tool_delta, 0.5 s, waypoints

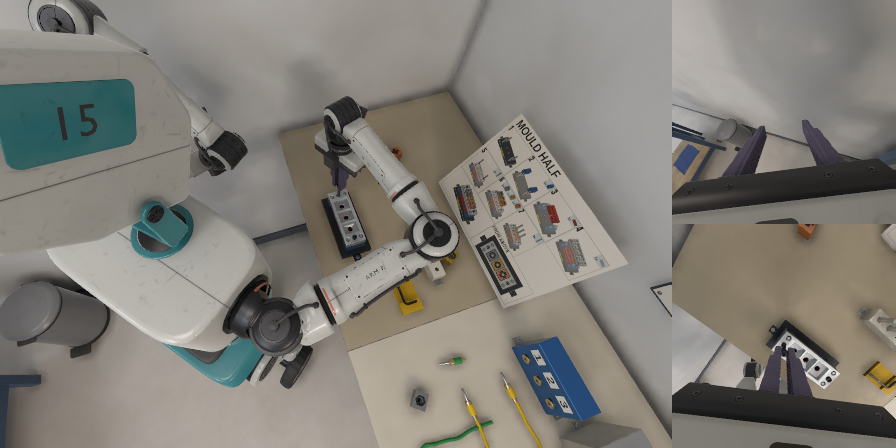R 18 768 477, -1 100 0, 75 0 -66, 11. L -370 714 509, -61 69 39, 68 20 70, 67. Base. Camera 1780, 1 91 42, 100 -1 0

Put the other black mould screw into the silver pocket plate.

R499499513500500500490
